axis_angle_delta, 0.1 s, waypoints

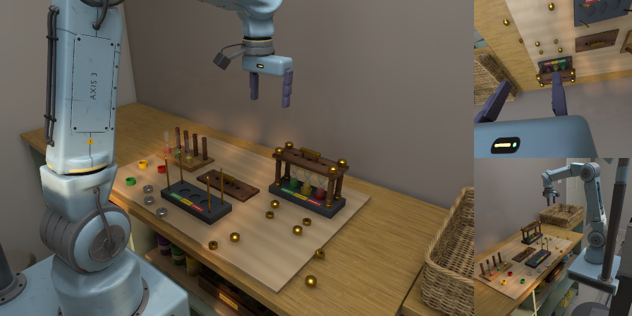R 469 -46 386, 0 0 -100, 0 100 0, 72. Base. Camera -135 -514 614, 67 59 -45, 65 -76 -1

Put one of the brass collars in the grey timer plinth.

position: 0.4 -3.6 -2.7; rotation: 0.05 -0.17 0.98 10.7; gripper: 3.7
base: 0.0 0.1 0.0
